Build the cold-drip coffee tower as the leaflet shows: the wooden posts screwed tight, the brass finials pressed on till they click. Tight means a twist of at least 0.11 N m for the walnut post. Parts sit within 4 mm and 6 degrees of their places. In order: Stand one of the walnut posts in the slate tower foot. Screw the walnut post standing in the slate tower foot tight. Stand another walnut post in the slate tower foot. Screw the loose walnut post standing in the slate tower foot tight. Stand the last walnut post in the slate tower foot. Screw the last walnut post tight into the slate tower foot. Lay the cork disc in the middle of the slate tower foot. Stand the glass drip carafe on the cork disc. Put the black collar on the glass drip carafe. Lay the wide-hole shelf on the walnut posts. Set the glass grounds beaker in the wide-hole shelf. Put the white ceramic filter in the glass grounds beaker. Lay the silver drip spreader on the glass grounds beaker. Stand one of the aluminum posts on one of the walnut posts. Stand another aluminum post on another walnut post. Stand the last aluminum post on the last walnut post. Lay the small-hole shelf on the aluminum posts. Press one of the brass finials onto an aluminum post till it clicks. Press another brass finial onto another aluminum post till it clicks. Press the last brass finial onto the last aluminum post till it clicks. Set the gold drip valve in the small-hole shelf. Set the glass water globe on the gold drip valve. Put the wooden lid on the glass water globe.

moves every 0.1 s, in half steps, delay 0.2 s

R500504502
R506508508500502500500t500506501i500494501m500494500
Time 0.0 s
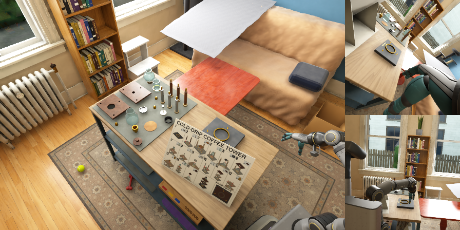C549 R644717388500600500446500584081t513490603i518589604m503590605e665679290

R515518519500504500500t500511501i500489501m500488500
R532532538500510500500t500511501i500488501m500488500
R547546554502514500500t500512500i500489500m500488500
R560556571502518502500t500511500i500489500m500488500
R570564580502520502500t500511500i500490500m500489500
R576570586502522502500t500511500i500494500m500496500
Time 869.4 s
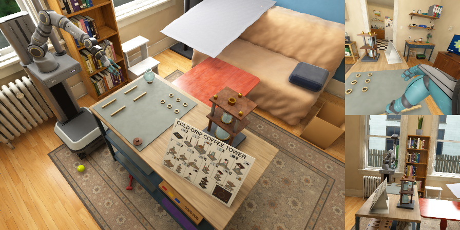C549 R410696520560578514523500403070t513498605i518580606m503580606e311637568

R557576609503490490500
R557578609502490492500
R556578611502490492500
R557578609502490492500
R557578609502490492500
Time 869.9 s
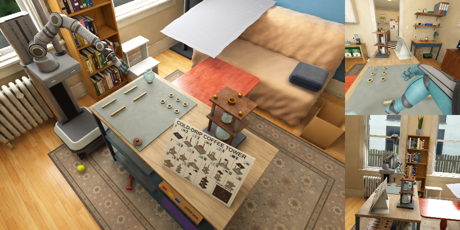C549 R421711542564575520529500404070t513498605i518580606m503580606e318649581

R551572601502492492500
R546564588502492492500
R537550568
R526536547502496496500
R517522525
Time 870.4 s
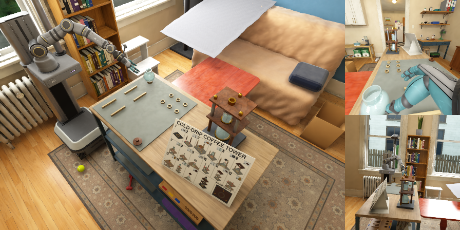C549 R431724563566571524535500406070t513498605i518580606m503580606e322664590

hold
hold
hold
hold
hold
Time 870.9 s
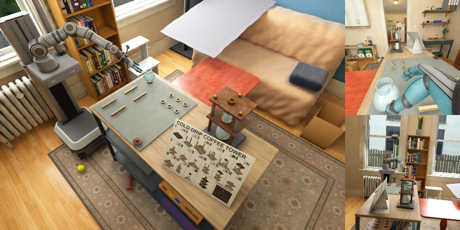C549 R433728568567570526536500407070t513498605i518580606m503580606e323667591

hold
R506504496
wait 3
R504504498
hold
hold
B500504497
B500514491
B500525485
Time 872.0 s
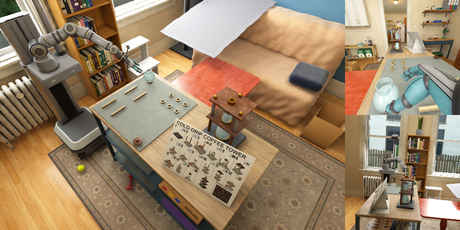C549 R433728568567570526536500407070t513498605i518580606m503580606e324668591

B500527484
B500518489
hold
hold
hold
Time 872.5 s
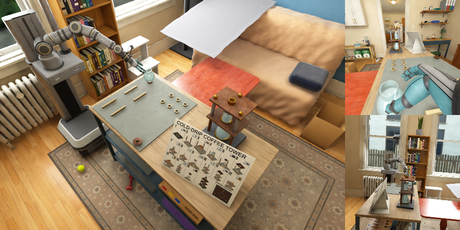C549 R440728568568570523532500405070t513498605i518580606m503580606e330667595

hold
hold
hold
R508500492
R512496491
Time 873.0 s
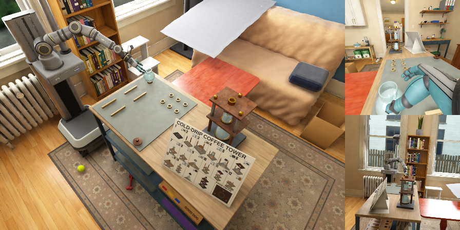C549 R439728567568570523532500405070t513498605i518580606m503580606e330668595

hold
hold
hold
hold
hold
hold
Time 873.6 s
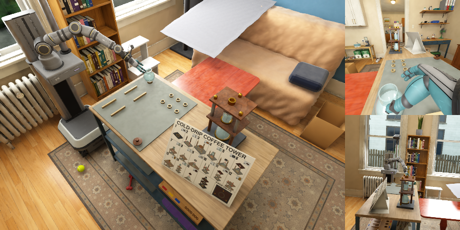C549 R440727566568570523532500405070t513498605i518580606m503580606e331668594

hold
R514512501
R522520503
R530530506
R536534506
R536536506
R536536506
R532530506
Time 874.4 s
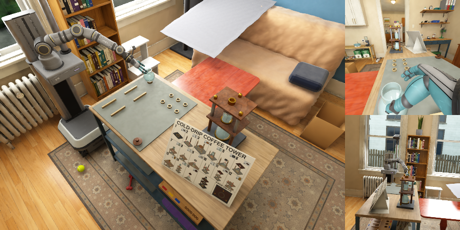C549 R444731567568570523532500405070t513498605i518580606m503580606e333675591

R528524503
R520516501
hold
hold
hold
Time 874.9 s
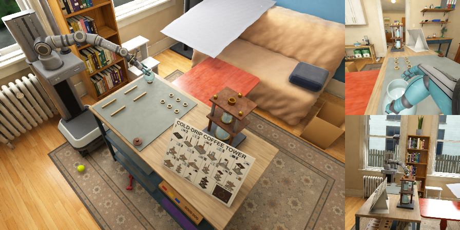C549 R449735569568570523532500405070t513498605i518580606m503580606e335682588

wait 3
Rt500503500i500497500m500496500
hold
Rt500503500i500497500m500496500
Rt500503500i500497500m500496500
Ri500497500m500495500
Rt500503500i500497500m500495500
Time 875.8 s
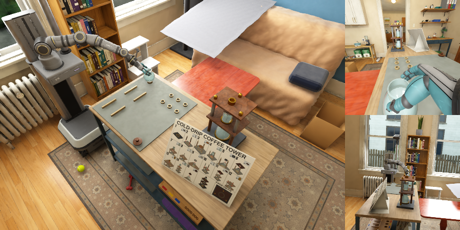C549 R449735569568570523532500405062t513502605i518577606m503576606e335682588

Ri500497500m500495500
Rt500503500i500497500m500495500
Ri500497500m500495500
Rt500503500i500497500m500494500
Ri500497500m500494500
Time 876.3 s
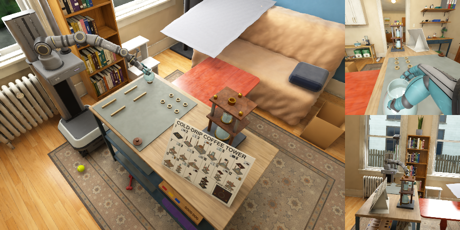C549 R449735569568570523532500405052t513505605i518572606m504568606e335682588

Rt500498500i500496500m500500499
Ri500496500
Ri500496500
Rt500498500i500495500
Ri500495499
Ri500494500
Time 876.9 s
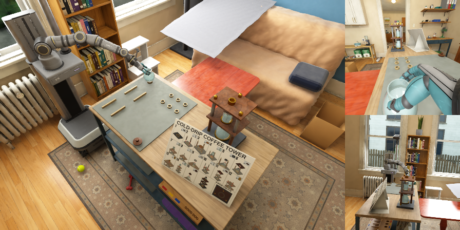C549 R449735569568570523532500405051t513503605i518566606m504567605e335682588

Rt500498500i500497500
Rt501505500i500497500m500498500
Rt501513500i500494499m500496500
Rt501519499i500491497m500495499
Rt501516499i500490497
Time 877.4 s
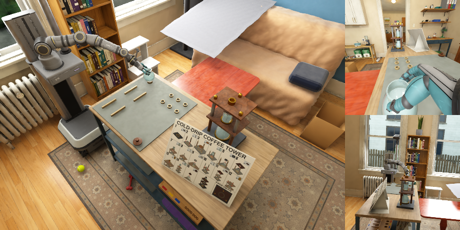C549 R449735569568570523532500405048t513503605i518562606m504566605e335682588

Rt501516499i499487497m500494499
hold
R506496498
R506484498t501516499
R506468498
R504452496
R497438488500502500500
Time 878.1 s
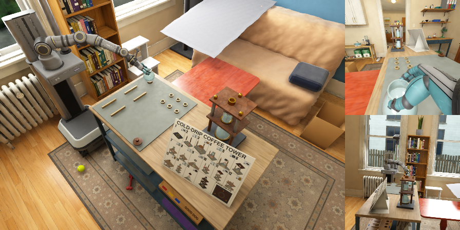C549 R449734569568570523532500405045t512505605i517562605m503564605e335681588

R485422473500504500500
R468410454500506500500
R453404436500508500500
R442402423500510500500
R436404417500510500500
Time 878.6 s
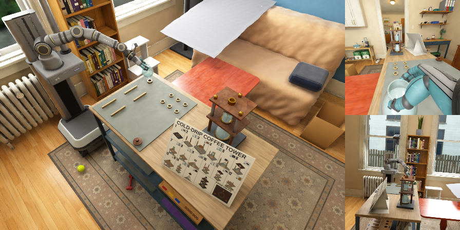C549 R446720564569569522530500405045t512505605i517562605m503564605e332666590

R434404413500512502500
R432406410500512502500
R433406408500512502500
R431410408500512502500
R431412406500512502500
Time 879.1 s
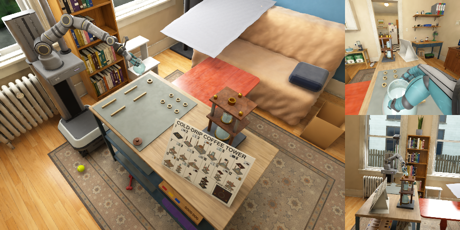C549 R433700548570569516523500403045t512505605i517562605m503564605e323647587

R431414404500512500500
R431414402500510500500
R431414402500510500500
R429414400500512502500
R431414402500512502500
